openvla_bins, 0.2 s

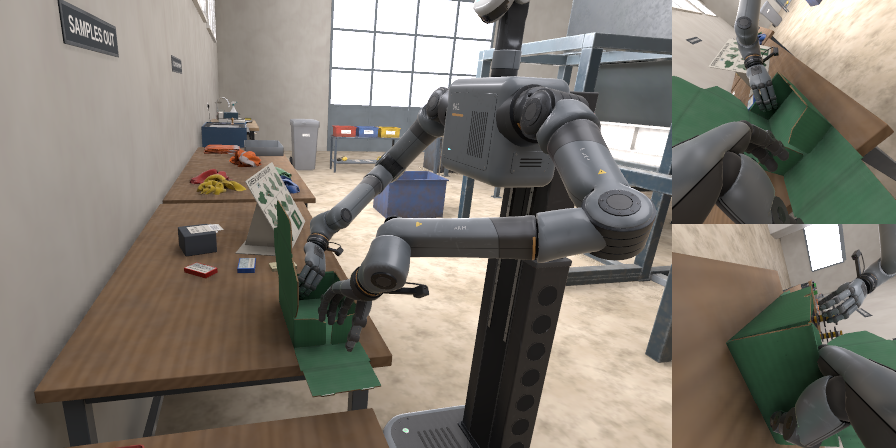R -100 187 1182, -57 82 -5, 30 16 -94, 4, tips 17 38 122, 25 58 124, 6 60 124, -14 61 121. L 15 216 860, -29 92 25, 30 33 -89, 73, tips 17 -1 124, 28 -92 125, 6 -89 125, -16 -91 121. Base. Camera 563, 4 -95 -30

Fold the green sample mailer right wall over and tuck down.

128 128 128 128 128 128 0 128 128 128 128 128 128 128 128 128 128 128 128 144 141 96 131 133 119 255 128 137 125 130 118 126 128 117 127 126 117 126 128 128 128
